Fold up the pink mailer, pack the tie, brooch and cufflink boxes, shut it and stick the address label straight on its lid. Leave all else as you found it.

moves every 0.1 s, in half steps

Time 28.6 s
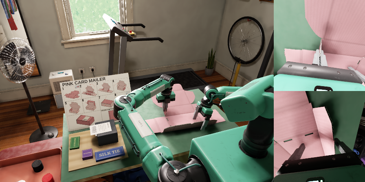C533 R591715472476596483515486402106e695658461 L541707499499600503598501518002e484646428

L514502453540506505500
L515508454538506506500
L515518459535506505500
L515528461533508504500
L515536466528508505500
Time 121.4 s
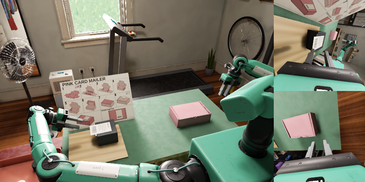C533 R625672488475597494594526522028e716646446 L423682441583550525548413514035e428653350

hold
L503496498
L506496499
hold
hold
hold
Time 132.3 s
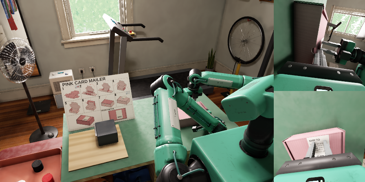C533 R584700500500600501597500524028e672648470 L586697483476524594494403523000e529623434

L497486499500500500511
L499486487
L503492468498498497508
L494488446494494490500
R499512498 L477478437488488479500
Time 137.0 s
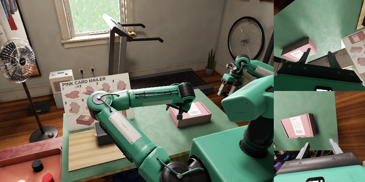C533 R629672488475597494594526524070e717645444 L545673454488586549409471529060e461627408

R509494499498500501500
hold
hold
hold
hold
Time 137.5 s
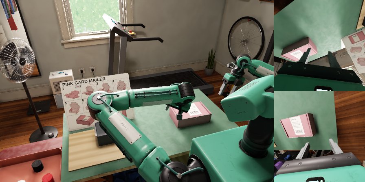C533 R630672488475597494594526523070e718645444 L545673454488586549409471529060e461627408

hold
hold
hold
hold
hold
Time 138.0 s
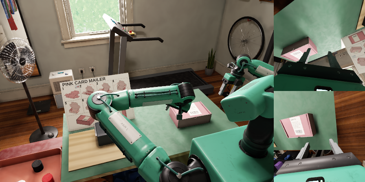C533 R629672488475597494594526523070e718645444 L545673454488586549409471529060e461627408

done
